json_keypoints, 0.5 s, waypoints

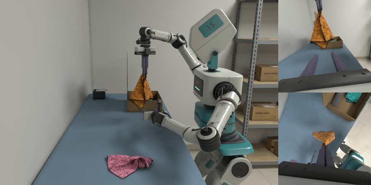R 453 -166 357, 0 0 -100, -93 -36 0, 2. L 434 -26 141, 19 -97 -14, -98 -19 0, 55. Base. Camera 527 1413 611, -2 -97 -24, -100 2 0
{"right": {"points": [452.8, -166.0, 477.1, 463.7, -161.6, 357.1, 442.8, -169.8, 357.0]}, "left": {"points": [410.8, 90.2, 158.2, 396.8, -33.6, 141.1, 470.7, -19.1, 141.2]}, "base": [0.0, 0.0, 0.000]}

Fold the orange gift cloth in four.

{"right": {"points": [452.6, -166.2, 477.4, 463.1, -162.1, 357.5, 442.9, -169.9, 357.4]}}
